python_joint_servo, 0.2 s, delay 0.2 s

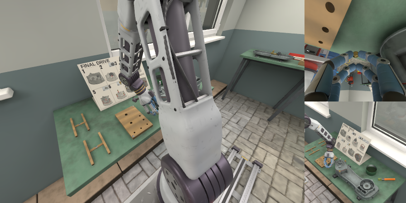R joints 10 24 125 -28 60 65, 621 -159 51, -46 -34 -82, 58 -81 0, 10, tips 19 -11 147, 18 15 146, -18 8 146, -18 -5 146. Torso joints 328. Base. Head -39 40. Camera 303 136 490, 59 -48 -64, -63 -77 0
arm.servo_j([0.171, 0.419, 2.186, -0.494, 1.046, 1.139])
arm.gripper.move(0.010)
arm.move_thumb(0.019, -0.011, 0.147)
arm.move_index(0.018, 0.015, 0.146)
arm.move_middle(-0.018, 0.008, 0.146)
arm.move_ring(-0.018, -0.005, 0.146)
torso.move(0.328)
base.move(0.000, 0.000, 0.000)
head.move(-0.685, 0.699)

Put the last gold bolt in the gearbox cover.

arm.servo_j([0.168, 0.398, 2.184, -0.496, 1.070, 1.062])
arm.gripper.move(0.000)
arm.move_thumb(0.019, -0.007, 0.146)
arm.move_index(0.018, 0.010, 0.145)
arm.move_middle(-0.018, 0.004, 0.145)
arm.move_ring(-0.018, -0.001, 0.145)
